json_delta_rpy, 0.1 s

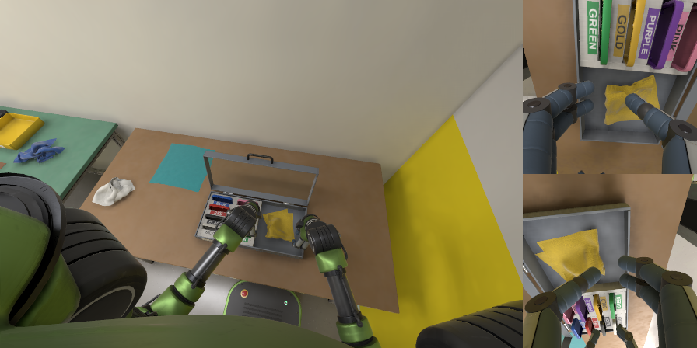R 350 -85 998, -5 21 -98, -100 -1 5, 20, tips 0 -19 145, 12 18 147, -12 18 147. L 367 92 992, 1 -8 -100, 100 0 1, 35, tips 0 26 146, 12 -25 147, -12 -26 147. Base. Camera 97 5 1825, 52 11 -85, 19 -98 0

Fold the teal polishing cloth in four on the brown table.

{"right": {"position": {"x": 0.1, "y": 0.7, "z": 0.0}}, "left": {"position": {"x": 0.1, "y": 0.9, "z": -0.2}}, "base": {"forward": 3.6, "left": 15.1, "turn_left": 0.0}}
